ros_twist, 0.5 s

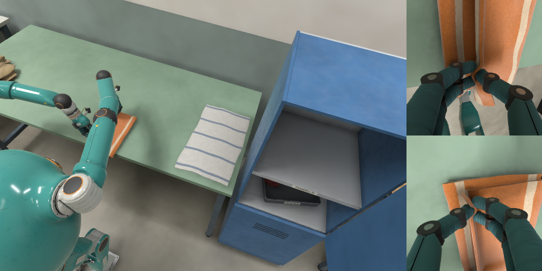R 628 25 845, -1 -5 -100, -1 -100 5, 0, tips 0 -8 146, 12 5 147, -12 5 147. L 442 29 844, 1 -43 -90, 1 -90 43, 0, tips 0 9 145, 12 -5 147, -12 -4 146. Base. Camera -159 -655 1911, 61 13 -79, 32 -94 9

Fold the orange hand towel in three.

right_twist: {linear: {x: 0.000, y: 0.003, z: -0.001}, angular: {x: 0.00, y: 0.00, z: 0.00}}
right_gripper: {position: 0.000}
right_thumb: {thumb_x: 0.000, thumb_y: 0.000, thumb_z: 0.000}
right_index: {index_x: 0.000, index_y: 0.000, index_z: 0.000}
right_middle: {middle_x: 0.000, middle_y: 0.000, middle_z: 0.000}
left_twist: {linear: {x: 0.000, y: 0.003, z: -0.002}, angular: {x: 0.00, y: 0.00, z: -0.01}}
left_gripper: {position: 0.000}
left_thumb: {thumb_x: 0.000, thumb_y: 0.000, thumb_z: 0.000}
left_index: {index_x: 0.000, index_y: 0.000, index_z: 0.000}
left_middle: {middle_x: 0.000, middle_y: 0.000, middle_z: 0.000}
cmd_vel: {linear: {x: 0.000, y: 0.000}, angular: {z: 0.000}}
